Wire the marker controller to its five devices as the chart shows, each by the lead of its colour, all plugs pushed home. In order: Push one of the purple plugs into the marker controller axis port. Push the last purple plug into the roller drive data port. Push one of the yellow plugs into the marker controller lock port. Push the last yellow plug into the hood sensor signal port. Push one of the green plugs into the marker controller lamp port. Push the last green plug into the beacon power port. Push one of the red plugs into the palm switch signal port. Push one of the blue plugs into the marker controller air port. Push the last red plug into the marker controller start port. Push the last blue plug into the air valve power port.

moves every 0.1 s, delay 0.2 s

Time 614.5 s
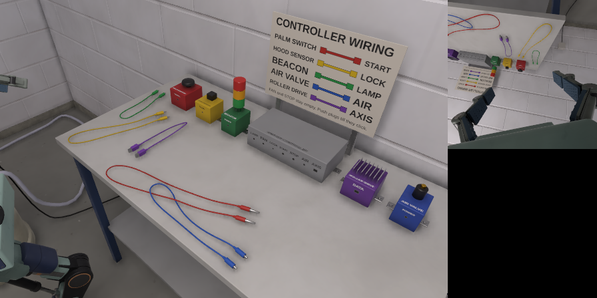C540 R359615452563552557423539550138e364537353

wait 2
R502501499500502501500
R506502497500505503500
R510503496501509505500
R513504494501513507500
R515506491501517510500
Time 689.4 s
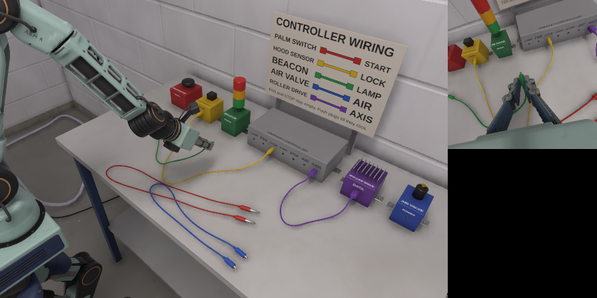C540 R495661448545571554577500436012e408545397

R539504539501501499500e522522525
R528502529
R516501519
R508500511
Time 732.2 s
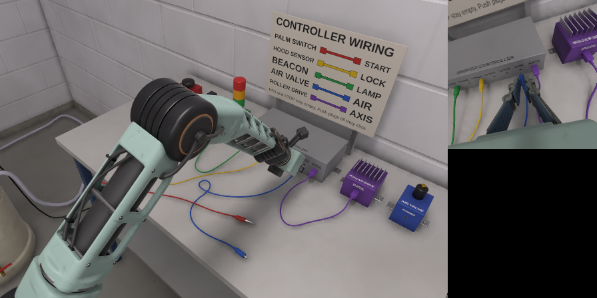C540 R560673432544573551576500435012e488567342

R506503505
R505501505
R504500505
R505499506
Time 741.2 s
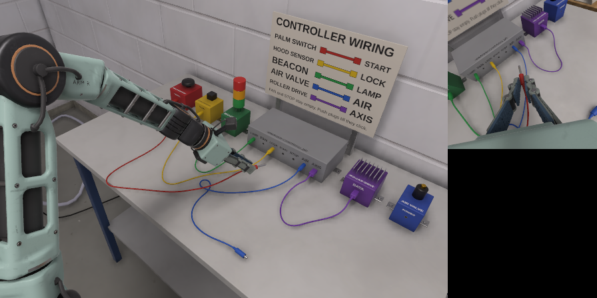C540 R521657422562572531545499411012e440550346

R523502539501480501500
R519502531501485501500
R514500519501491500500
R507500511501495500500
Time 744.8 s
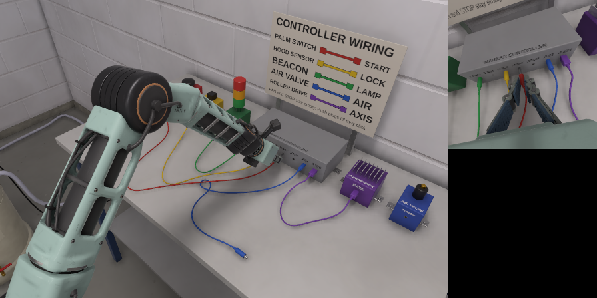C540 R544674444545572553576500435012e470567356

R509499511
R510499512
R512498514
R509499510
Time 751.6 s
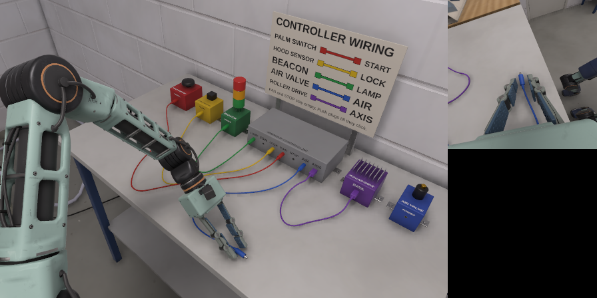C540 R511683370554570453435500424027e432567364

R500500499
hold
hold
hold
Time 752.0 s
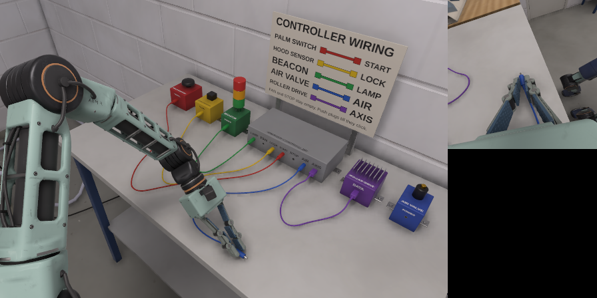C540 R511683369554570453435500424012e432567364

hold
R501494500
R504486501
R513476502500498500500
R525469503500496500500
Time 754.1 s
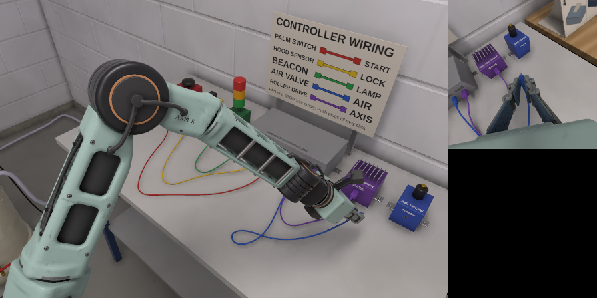C540 R589661380563570534548499412012e480561342

R532505513501482500500
R521504509501489500500
R511502506501494500500
R506502504
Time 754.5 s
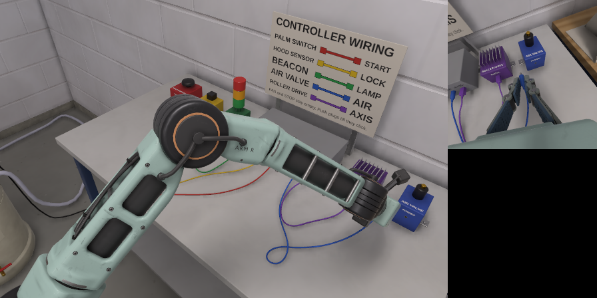C540 R605663385549571552573500432012e495573341

R502501503500499500500
hold
hold
hold
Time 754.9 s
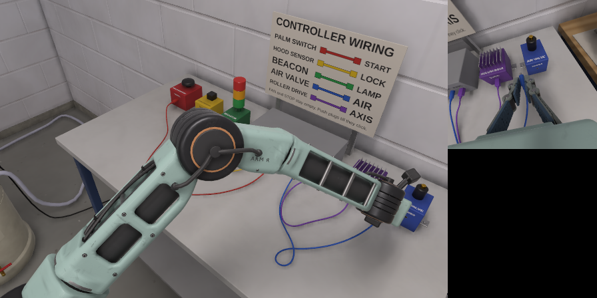C540 R607663387547570554576500435012e497575341

R500500500
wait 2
R511509493
R522518487
R524521486
R520516489
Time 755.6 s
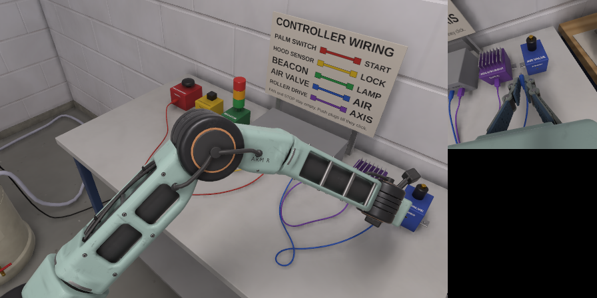C540 R610666385546571553576500434012e501579340

R514510492501500499500
R509507495
R506504500
R506503504
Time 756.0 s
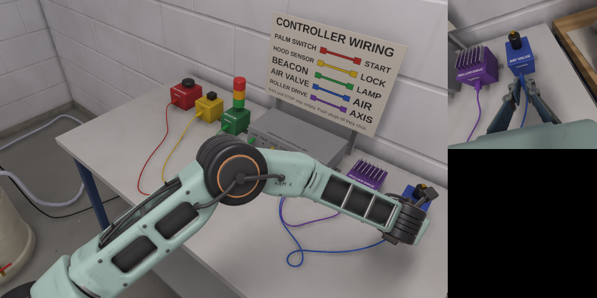C540 R618672381546570554576500435012e507586338

R506503505
R506503505
R505501505
R504500505
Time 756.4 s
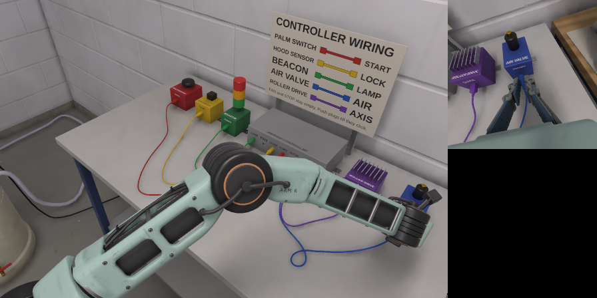C540 R621674382546570554576500435012e509590338

R505499506
R506499508
R507499509
R508500510
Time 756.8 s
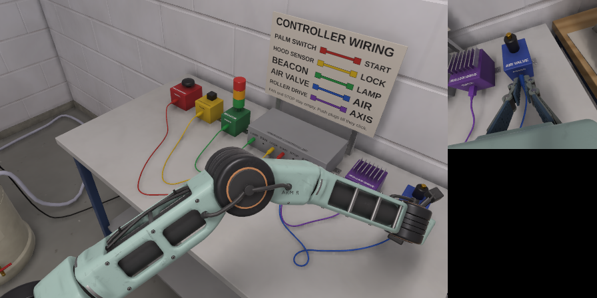C540 R622674383546571554576500435012e510592339

hold
R505499506
R502498502
R499498499
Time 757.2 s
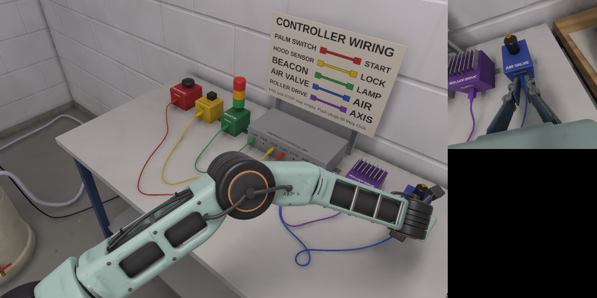C540 R623674385546571554576500435012e510593339

R498498498
hold
hold
R498499499500500500517
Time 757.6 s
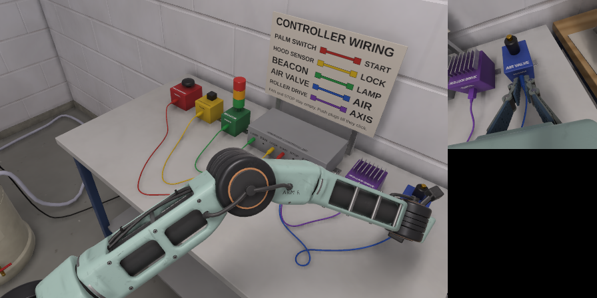C540 R623674385547570554576500435012e510592339

hold
R499499499
hold
hold
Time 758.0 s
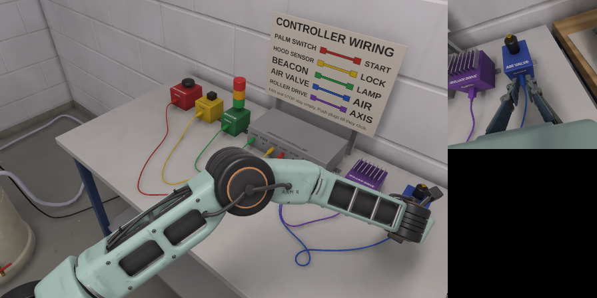C540 R623673384547570554576500435028e509591339

hold
R498496498500500500540
R495491495500500500540
R490483489499500500540
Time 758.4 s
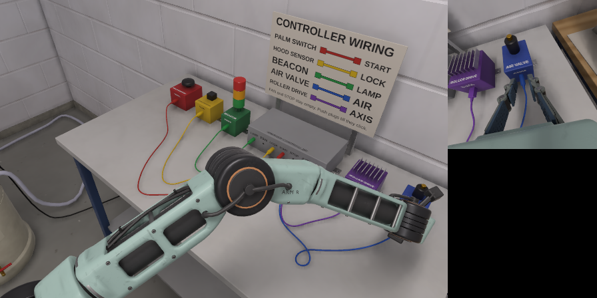C540 R622673384547570554576500435030e509591338

R485476483499500501538
R479469476499500501500
R475468470498499502500
R470471466
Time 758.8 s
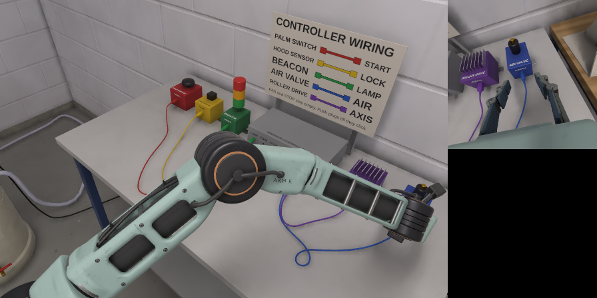C540 R616663376547570553575500434076e503579337

R470476465498500502500
R477484473
R485491484
R492496490
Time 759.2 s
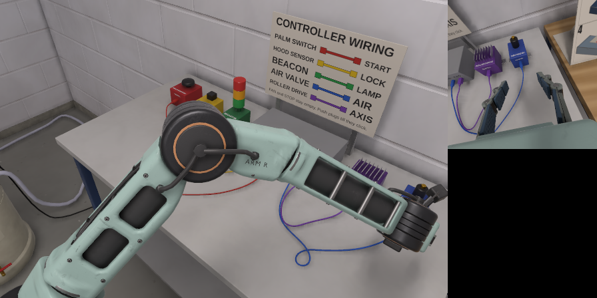C540 R604652363546572552576499435076e494564331

R495497494
R498499497499500501500
hold
hold
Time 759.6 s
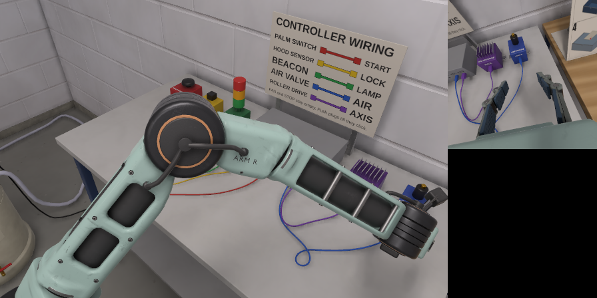C540 R602651360545573552576500435076e492562330

R500500500
hold
hold
hold
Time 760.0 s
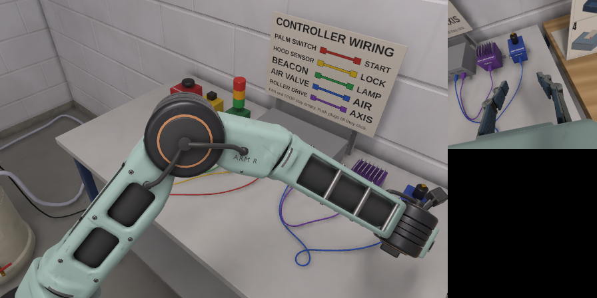C540 R602651360545573551576500435076e492562330

hold
hold
hold
hold
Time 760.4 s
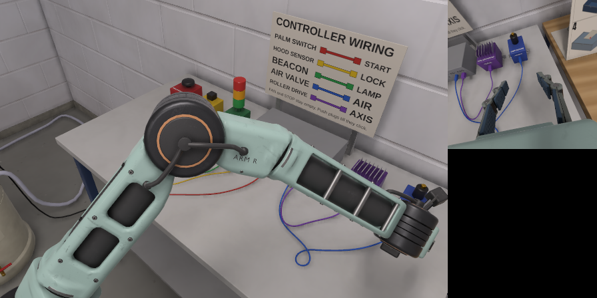C540 R602651360545573551576500435076e492562330

hold
hold
hold
hold
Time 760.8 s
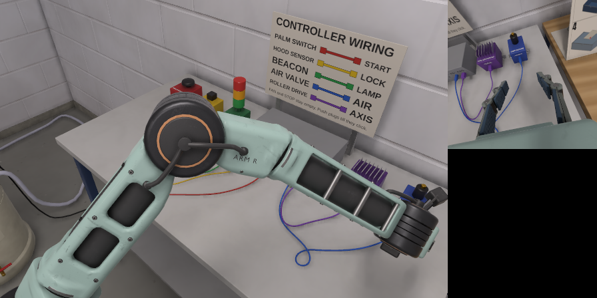C540 R602651360545573551576500435076e492562330

done
